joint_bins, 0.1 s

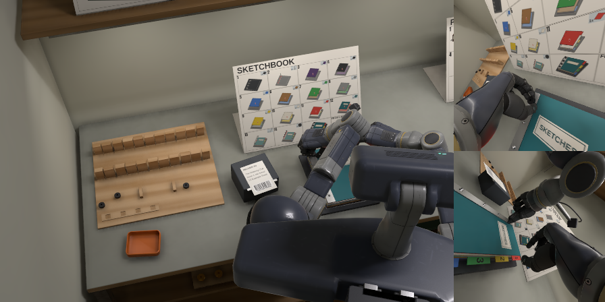R joints 2 48 -19 42 78 -61 -98, 658 27 97, 38 41 -83, 4 89 46, 9, tips 15 30 124, 15 64 126, 6 44 74, -10 40 66, -21 39 60. L joints -12 52 -11 43 -29 -97 91, 627 175 61, 0 0 -100, -24 -97 0, 15, tips 15 -31 124, 24 -62 125, 7 -61 125, -10 -40 66, -22 -39 59. Torso joints 602. Base. Camera -494 141 1422, 61 18 -77, 23 -97 -4

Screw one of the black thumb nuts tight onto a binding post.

128 128 128 128 128 128 128 24 128 128 128 128 128 128 128 128 128 128 128 128 128 128 128 132 120 125 144 130 134 109 0 129 126 127 128 129 127 128 129 128 128 128 128 128 128 128 128 128 128 128
